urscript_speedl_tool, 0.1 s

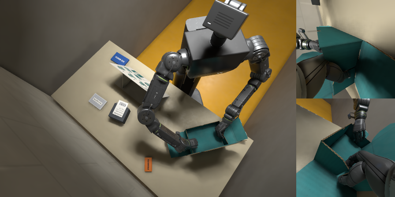R 219 1237 125, -4 100 1, 98 3 19, 24, tips 12 21 105, 17 58 106, 4 58 105, -11 58 102, -23 60 92. L 436 1232 167, 27 64 -72, 96 -15 23, 0, tips 13 -35 104, 17 -45 106, 1 -42 105, -10 -40 102, -22 -39 91. Base. Camera 1264, -5 94 35, 100 6 0

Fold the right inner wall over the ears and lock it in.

speedl(in_tool([0.012, -0.029, -0.208, -0.02, -0.02, 0.04]), a=5) # right
rq_move(177) # right
set_thumb([0.000, 0.000, 0.000]) # right
set_index([0.000, 0.000, 0.000]) # right
set_middle([0.000, 0.010, 0.000]) # right
set_ring([0.000, 0.015, 0.000]) # right
set_little([0.000, 0.009, 0.000]) # right
speedl(in_tool([0.000, 0.000, 0.000, 0.00, 0.00, 0.00]), a=5) # left
rq_move(255) # left
set_thumb([0.000, 0.000, 0.000]) # left
set_index([0.000, 0.000, 0.000]) # left
set_middle([0.000, 0.000, 0.000]) # left
set_ring([0.000, 0.000, 0.000]) # left
set_little([0.000, 0.000, 0.000]) # left
set_base([0.000, 0.000, 0.00])
